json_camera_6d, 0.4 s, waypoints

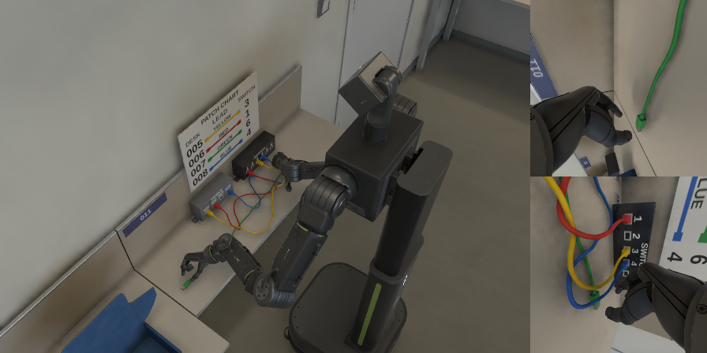R 80 -54 2009, 37 -6 93, -87 -36 33, 16, tips 12 20 104, 13 59 105, 6 37 62, -8 34 56, -18 33 50. L -267 344 1689, -44 89 14, 80 45 -40, 15, tips 13 -20 105, 13 -59 105, 5 -36 63, -9 -34 55, -18 -33 49. Base. Camera 1554, -2 -64 -77
{"right": {"position": [0.080, -0.054, 2.009], "rotation": [-0.312, 0.931, 0.190, -0.874, -0.359, 0.328], "gripper": 0.016, "thumb": [0.012, 0.020, 0.104], "index": [0.013, 0.059, 0.105], "middle": [0.006, 0.037, 0.062], "ring": [-0.008, 0.034, 0.056], "little": [-0.018, 0.033, 0.050]}, "left": {"position": [-0.267, 0.344, 1.689], "rotation": [0.417, 0.066, 0.907, 0.797, 0.454, -0.399], "gripper": 0.015, "thumb": [0.013, -0.020, 0.105], "index": [0.013, -0.059, 0.105], "middle": [0.005, -0.036, 0.063], "ring": [-0.009, -0.034, 0.055], "little": [-0.018, -0.033, 0.049]}, "base": [0.000, 0.000, 0.000]}

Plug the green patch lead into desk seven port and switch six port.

{"right": {"position": [0.084, -0.038, 2.037], "rotation": [-0.377, 0.902, 0.213, -0.818, -0.432, 0.380], "gripper": 0.016, "thumb": [0.013, 0.020, 0.104], "index": [0.013, 0.059, 0.105], "middle": [0.006, 0.037, 0.061], "ring": [-0.008, 0.033, 0.056], "little": [-0.017, 0.033, 0.050]}, "left": {"position": [-0.271, 0.369, 1.708], "rotation": [0.416, 0.067, 0.907, 0.796, 0.454, -0.399], "gripper": 0.015, "thumb": [0.013, -0.020, 0.105], "index": [0.013, -0.059, 0.105], "middle": [0.005, -0.036, 0.062], "ring": [-0.009, -0.034, 0.055], "little": [-0.018, -0.034, 0.049]}, "base": [0.000, 0.000, 0.000]}
